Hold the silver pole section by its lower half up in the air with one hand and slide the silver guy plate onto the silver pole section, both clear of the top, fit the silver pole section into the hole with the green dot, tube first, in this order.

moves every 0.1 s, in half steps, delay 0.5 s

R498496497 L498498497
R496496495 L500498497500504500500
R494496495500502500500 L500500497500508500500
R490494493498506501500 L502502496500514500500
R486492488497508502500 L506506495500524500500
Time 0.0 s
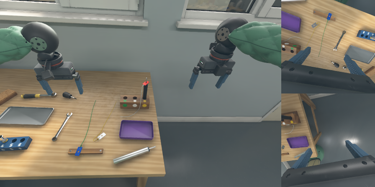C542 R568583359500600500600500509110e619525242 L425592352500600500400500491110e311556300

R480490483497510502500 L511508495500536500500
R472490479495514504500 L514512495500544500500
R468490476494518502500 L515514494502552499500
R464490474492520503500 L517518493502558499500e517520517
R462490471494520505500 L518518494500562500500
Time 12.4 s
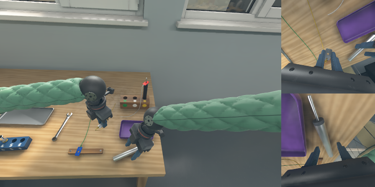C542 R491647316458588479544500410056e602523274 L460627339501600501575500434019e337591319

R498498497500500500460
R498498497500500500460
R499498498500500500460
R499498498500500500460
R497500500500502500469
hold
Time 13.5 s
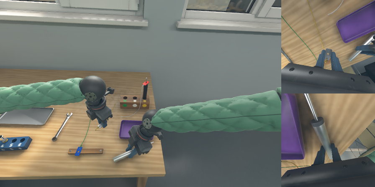C542 R491648315458588480543500410020e601523275 L460627339501600501575500434019e337591319

R499476498
R497466500504498499500 L499494498
R498460507510492497500 L500486500
R499458513516486498500 L501480502
R498460521523480498500 L504472502
R497464527531474495500 L508464504500502500500
R496468535540468493500 L509456506
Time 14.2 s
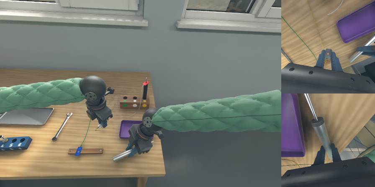C542 R491644315458589480544501410020e602522272 L460627339501600501575500434019e337591319

R495474541546464491500 L509452506500502500500e519474506
R496474542548462492500 L509446506e517450503
R495474541548460492500e493492500 L510446507500502500500e514434499
R495474541548460492500e510512503 L512446506e517446500
R495474544548460492500e507510502 L512446506500502500500e521468502
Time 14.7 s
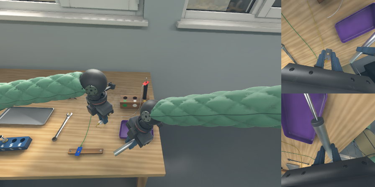C542 R490635322464593495562520424020e600515267 L462619341501600500575500433019e339587320

R495474544547462493500e497498500 L510448507e521478505
R490472544550460493500e496494501 L509448508500502500500
R491470542550460493500e501504502 L509446506
R491470539548462492500e516522505 L511446505e520456497
R491470539548462492500 L512446506500502500500e518438491
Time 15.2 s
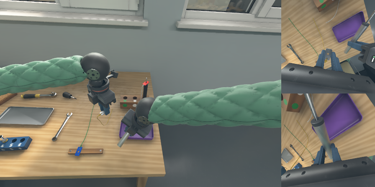C542 R490629334467591524585539466020e599512264 L465605343500600500573500432019e343573320

R491470539547462493500 L512446506e520448493
R491470539550460493500 L510446507500502500500
R488470538550460493500 L509446508
R489470535545462494500 L510450507500502500500
R489472533542464494500 L512452509
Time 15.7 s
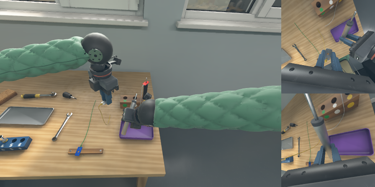C542 R487621347458575551591535523020e602515262 L469590346500600500572500431019e347560319

R492474526535472494500 L517462510
R494480519529476496500 L522472513
R495484514520484497500 L526484518500502500500e540494508
R496490508513490498500 L527494520
L525500517
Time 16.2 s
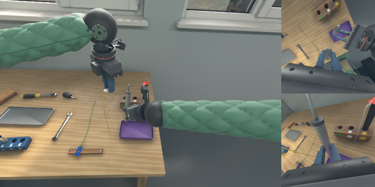C542 R485614357442554561577511563020e613531262 L472577349500600500571500430019e353553319

R498496497503498500500 L521504515
L513502511
L508500504
L503498500
hold
